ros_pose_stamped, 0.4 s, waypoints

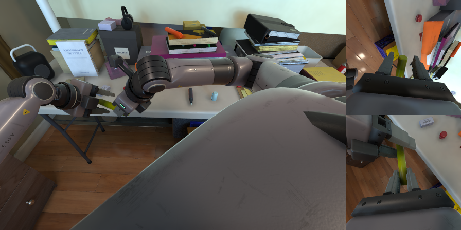R 472 -167 152, 60 22 -77, 35 -94 0, 22. L 550 -150 137, 22 -67 -71, 23 -67 70, 50. Camera 117 -54 488, 50 -46 -73, -68 -73 0
right_pose: {position: {x: 0.4721, y: -0.1672, z: 0.1516}, orientation: {x: -0.927, y: -0.165, z: -0.333, w: 0.059}}
right_gripper: {position: 0.0219}
left_pose: {position: {x: 0.5499, y: -0.1504, z: 0.1370}, orientation: {x: 0.913, y: 0.153, z: 0.059, w: 0.374}}
left_gripper: {position: 0.0504}

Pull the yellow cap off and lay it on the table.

right_pose: {position: {x: 0.4721, y: -0.1673, z: 0.1516}, orientation: {x: -0.926, y: -0.164, z: -0.333, w: 0.059}}
right_gripper: {position: 0.0004}
left_pose: {position: {x: 0.5506, y: -0.1501, z: 0.1370}, orientation: {x: 0.912, y: 0.153, z: 0.060, w: 0.375}}
left_gripper: {position: 0.0104}
